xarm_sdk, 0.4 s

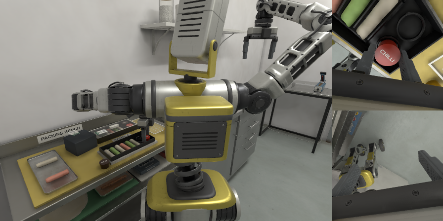R 301 -356 481, 0 0 -100, 0 -100 0, 110. L 362 171 48, 0 0 -100, 96 -28 0, 43. Base. Camera -533 111 537, 94 -6 -35, -6 -100 0
right.set_servo_cartesian([301.1, -356.0, 481.2, -180.0, 0.0, 0.0])
right.set_gripper_position(850)
left.set_servo_cartesian([362.3, 171.0, 48.2, -179.9, -0.2, 73.6])
left.set_gripper_position(335)
base.move(0.0, 0.0, 0.0)

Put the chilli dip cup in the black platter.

right.set_servo_cartesian([301.0, -356.0, 481.2, -180.0, 0.0, 0.0])
left.set_servo_cartesian([362.4, 171.1, 39.8, -180.0, -0.2, 73.6])
left.set_gripper_position(322)
